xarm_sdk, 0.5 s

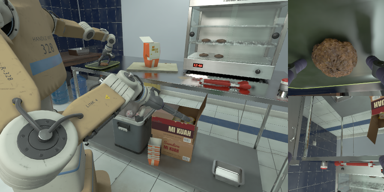R 509 -199 886, 80 20 -56, -24 97 0, 126, tips 0 -75 146, 0 74 147. L 306 767 882, -32 37 -87, -76 -65 0, 89, tips 0 54 146, 0 -52 146. Camera 257 -680 1171, 26 88 -39, 96 -28 0
right.set_servo_cartesian([508.6, -199.0, 886.1, -179.8, 56.0, -165.9])
right.set_gripper_position(850)
right.move_thumb(0.0, -74.9, 146.3)
right.move_index(0.0, 74.0, 146.8)
left.set_servo_cartesian([306.0, 767.3, 881.7, 179.8, 29.2, -49.8])
left.set_gripper_position(602)
left.move_thumb(0.0, 53.6, 146.3)
left.move_index(0.0, -52.2, 146.5)

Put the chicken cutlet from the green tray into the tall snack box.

right.set_servo_cartesian([508.6, -198.6, 886.0, -179.9, 55.9, -166.0])
right.move_index(0.0, 73.9, 146.9)
left.set_servo_cartesian([305.3, 767.0, 879.3, 179.7, 29.2, -50.1])
left.set_gripper_position(427)
left.move_thumb(0.0, 39.7, 146.3)
left.move_index(0.0, -39.9, 146.4)
